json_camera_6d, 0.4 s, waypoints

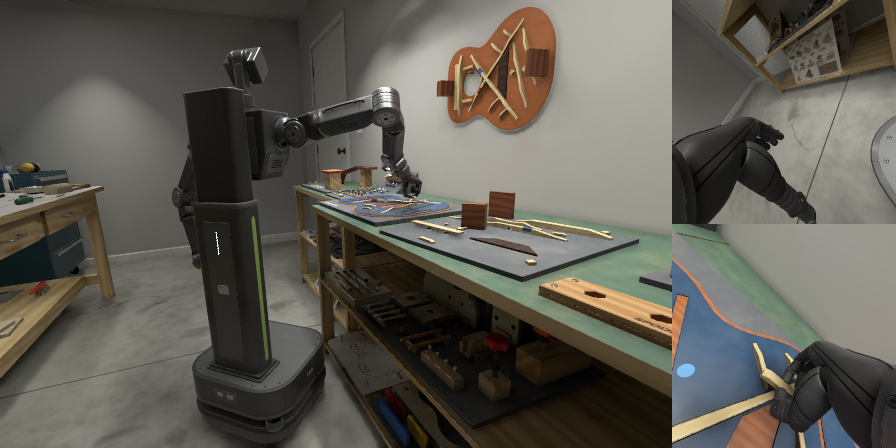R 317 -106 1404, 5 98 20, 94 -12 33, 2, tips 15 28 90, 15 48 92, 6 37 54, -8 35 49, -18 34 44. L -529 291 1572, 3 96 29, -20 29 -94, 81, tips 13 10 103, 18 -89 104, 3 -90 105, -11 -90 102, -24 -88 86. Base. Camera 1035, -5 -98 -22
{"right": {"position": [0.317, -0.106, 1.404], "rotation": [-0.350, -0.171, 0.921, 0.935, -0.119, 0.333], "gripper": 0.002, "thumb": [0.015, 0.028, 0.090], "index": [0.015, 0.048, 0.092], "middle": [0.006, 0.037, 0.054], "ring": [-0.008, 0.035, 0.049], "little": [-0.018, 0.034, 0.044]}, "left": {"position": [-0.529, 0.291, 1.572], "rotation": [0.980, 0.032, -0.196, -0.197, 0.285, -0.938], "gripper": 0.081, "thumb": [0.013, 0.010, 0.103], "index": [0.018, -0.089, 0.104], "middle": [0.003, -0.090, 0.105], "ring": [-0.011, -0.090, 0.102], "little": [-0.024, -0.088, 0.086]}, "base": [0.000, 0.000, 0.000]}

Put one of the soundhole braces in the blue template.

{"right": {"position": [0.263, -0.128, 1.509], "rotation": [-0.358, -0.178, 0.917, 0.932, -0.122, 0.341], "gripper": 0.000, "thumb": [0.016, 0.032, 0.089], "index": [0.016, 0.043, 0.089], "middle": [0.006, 0.037, 0.054], "ring": [-0.008, 0.035, 0.049], "little": [-0.018, 0.034, 0.044]}, "left": {"position": [-0.529, 0.291, 1.572], "rotation": [0.980, 0.032, -0.196, -0.197, 0.286, -0.938], "gripper": 0.081, "thumb": [0.013, 0.010, 0.103], "index": [0.018, -0.089, 0.104], "middle": [0.003, -0.090, 0.105], "ring": [-0.011, -0.090, 0.102], "little": [-0.024, -0.088, 0.086]}, "base": [0.000, 0.000, 0.000]}
